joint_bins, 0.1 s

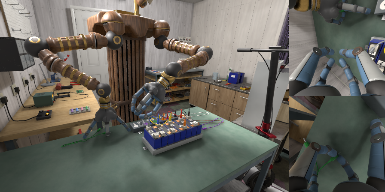R joints 97 88 -135 133 54 -61 70, 324 -459 22, 0 0 -100, 91 -41 0, 6, tips 0 -13 161, 131 0 169, 0 13 161, -132 0 169. L joints 3 80 -98 89 98 -39 19, 529 -381 222, -18 -69 -70, -56 66 -50, 30, tips 0 25 179, 25 0 179, 0 -24 179, -25 0 179. Torso joints 438. Base. Camera 1030 -773 529, -71 62 -33, 65 76 1

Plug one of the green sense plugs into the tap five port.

127 137 131 128 140 136 108 0 128 128 128 126 128 129 128 128 128 126 128 127 128 128 128 128 128 128 128 39 128 128 128 128 128 128 128 128 128 128 128 128 128 128 128 128
